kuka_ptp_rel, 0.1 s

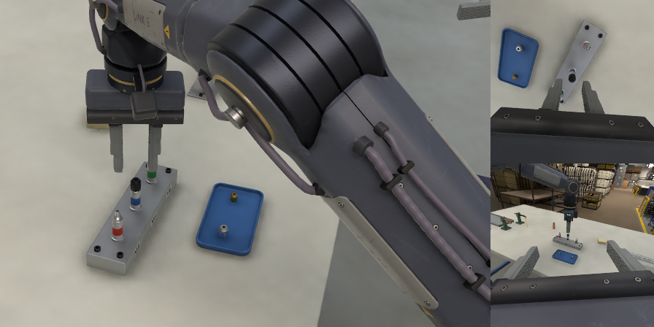R joints 23 -4 0 135 78 64 33, 379 -142 278, 54 83 -15, 84 -52 17, 110. L joints 7 48 16 64 -33 73 -20, 602 225 106, 0 -1 -100, 57 82 -1, 32. Torso joints 484. Camera 73 601 629, 53 -58 -62, -67 -73 11

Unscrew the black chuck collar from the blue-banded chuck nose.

L: PTP_REL {A1 0.01, A2 0.05, A3 -0.04, A4 0.03, A5 0.00, A6 -0.09, A7 0.01}
